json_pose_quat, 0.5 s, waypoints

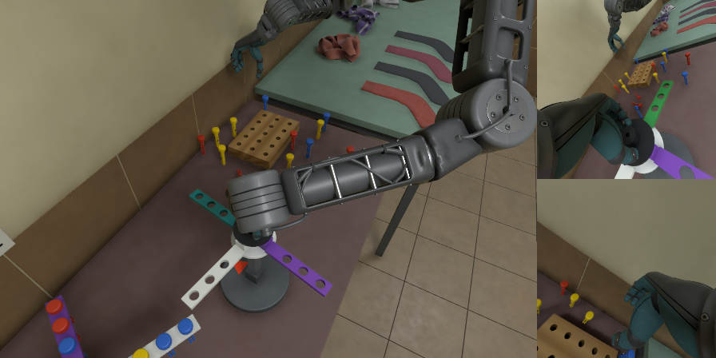R 282 -210 248, 0 0 -100, 57 -82 0, 60, tips 15 9 124, 21 84 125, 4 84 125, -12 85 122. L 510 323 251, 0 1 -100, 17 99 1, 40, tips 15 -19 124, 24 -74 126, 6 -75 125, -10 -40 66. Base. Camera 661 676 797, -31 -60 -74, -90 45 2
{"right": {"position": [0.282, -0.210, 0.248], "rotation": [0.002, -0.954, -0.299, 0.000], "gripper": 0.060, "thumb": [0.015, 0.009, 0.124], "index": [0.021, 0.084, 0.125], "middle": [0.004, 0.084, 0.125], "ring": [-0.012, 0.085, 0.122]}, "left": {"position": [0.510, 0.323, 0.251], "rotation": [0.001, -0.086, -0.996, -0.005], "gripper": 0.040, "thumb": [0.015, -0.019, 0.124], "index": [0.024, -0.074, 0.126], "middle": [0.006, -0.075, 0.125], "ring": [-0.010, -0.040, 0.066]}, "base": [0.000, 0.000, 0.000]}

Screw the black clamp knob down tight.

{"right": {"position": [0.282, -0.209, 0.249], "middle": [0.004, 0.085, 0.125], "ring": [-0.013, 0.085, 0.122]}, "left": {"position": [0.508, 0.323, 0.250], "rotation": [0.002, 0.385, -0.923, 0.000], "thumb": [0.015, -0.019, 0.125], "index": [0.024, -0.075, 0.126], "middle": [0.006, -0.074, 0.125], "ring": [-0.010, -0.041, 0.066]}}
